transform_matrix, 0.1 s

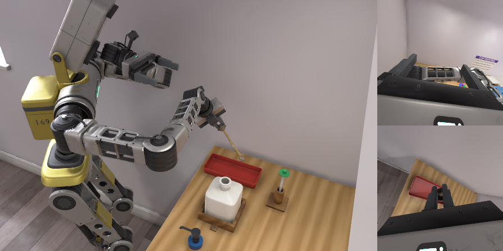R 544 -38 224, 52 30 -80, 82 8 56, 13. L 342 -126 501, 79 -60 -7, -60 -80 3, 110. Base. Camera 305 -1057 1020, 9 79 -61, 99 -12 0
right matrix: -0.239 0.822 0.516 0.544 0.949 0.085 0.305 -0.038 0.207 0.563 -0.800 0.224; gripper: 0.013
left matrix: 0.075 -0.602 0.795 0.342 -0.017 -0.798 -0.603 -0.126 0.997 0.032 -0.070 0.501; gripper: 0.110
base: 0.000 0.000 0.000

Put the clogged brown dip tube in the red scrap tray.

right matrix: -0.332 0.801 0.499 0.545 0.939 0.232 0.252 -0.034 0.086 0.552 -0.829 0.191; gripper: 0.008
left matrix: 0.075 -0.603 0.794 0.342 -0.017 -0.797 -0.603 -0.126 0.997 0.032 -0.071 0.502
